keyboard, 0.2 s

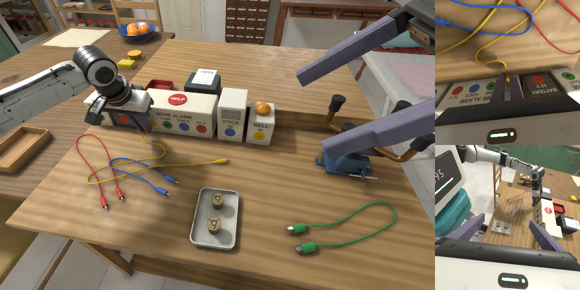R 127 156 214, -77 63 6, 6 -2 100, 128. L -223 437 477, 6 94 33, -98 0 17, 11. Base. Head 10 47. Camera 486, 0 73 68, 100 0 0

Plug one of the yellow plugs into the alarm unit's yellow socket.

L> d2 w10 x5
